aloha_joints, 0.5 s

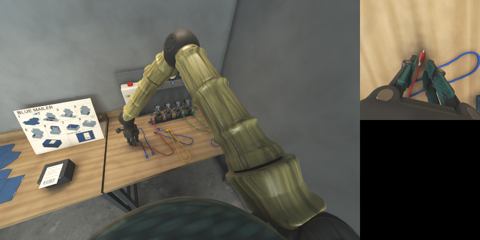R joints 114 -5 34 92 -53 -33 2, 724 128 43, 4 8 -100, 89 -45 0, 25. Torso joints 757. Base. Head -17 44. Camera 130 -25 759, 69 -21 -69, -29 -96 0
[1.993, -0.081, 0.595, 1.609, -0.917, -0.574, 0.034, 0.22, 0.757, 0.000, 0.000, 0.000, -0.295, 0.767]

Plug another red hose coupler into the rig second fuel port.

[1.961, -0.092, 0.578, 1.594, -0.929, -0.552, 0.014, 0.22, 0.757, 0.000, 0.000, 0.000, -0.294, 0.767]
